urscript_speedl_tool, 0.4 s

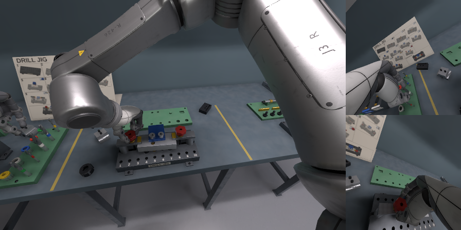R -142 346 295, -1 100 -1, 36 1 93, 28, tips 15 26 134, 26 71 135, 7 69 135, -11 47 60. L -437 273 260, 0 100 0, 38 0 -93, 6, tips 16 -34 134, 17 -67 135, 7 -47 80, -11 -43 71. Base. Head -9 41. Camera 465, 0 66 75, 100 0 0

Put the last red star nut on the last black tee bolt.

speedl(in_tool([-0.001, -0.004, 0.001, -0.01, 0.00, 2.15]), a=5) # right
rq_move(223) # right
set_thumb([0.000, 0.000, 0.000]) # right
set_index([0.000, 0.000, 0.000]) # right
set_middle([0.000, 0.000, 0.000]) # right
set_ring([0.000, 0.000, 0.000]) # right
speedl(in_tool([0.000, -0.001, 0.000, 0.00, 0.00, 0.00]), a=5) # left
rq_move(239) # left
set_thumb([0.000, 0.000, 0.000]) # left
set_index([0.000, 0.000, 0.000]) # left
set_middle([0.000, 0.000, 0.000]) # left
set_ring([0.000, 0.000, 0.000]) # left
set_base([0.000, 0.000, 0.000])
set_head([0.00, 0.00])
